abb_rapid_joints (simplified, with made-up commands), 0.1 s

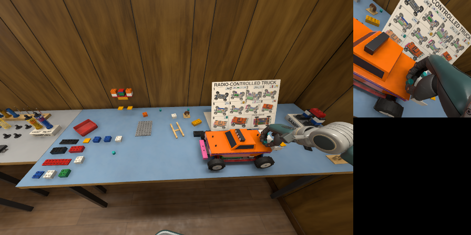R joints 77 82 -81 112 75 -47 21, 527 -314 954, 7 4 -100, 97 25 8, 9, tips 15 35 124, 24 59 125, 7 60 125, -10 42 56, -22 42 51. Torso joints 667. Base. Camera 134 12 1395, 72 16 -67, 21 -98 0
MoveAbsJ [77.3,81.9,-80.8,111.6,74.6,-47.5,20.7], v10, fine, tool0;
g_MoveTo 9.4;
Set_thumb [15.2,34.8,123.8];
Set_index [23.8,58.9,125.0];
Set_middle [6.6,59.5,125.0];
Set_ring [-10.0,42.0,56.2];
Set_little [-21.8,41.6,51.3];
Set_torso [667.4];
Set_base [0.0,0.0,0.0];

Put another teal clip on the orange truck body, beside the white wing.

g_MoveTo 11.6;
Set_thumb [15.3,34.5,123.5];
Set_index [23.8,60.9,125.0];
Set_middle [6.6,61.5,125.0];
Set_ring [-10.1,42.2,55.9];
Set_little [-21.2,40.8,52.0];
Set_base [0.0,0.1,0.0];
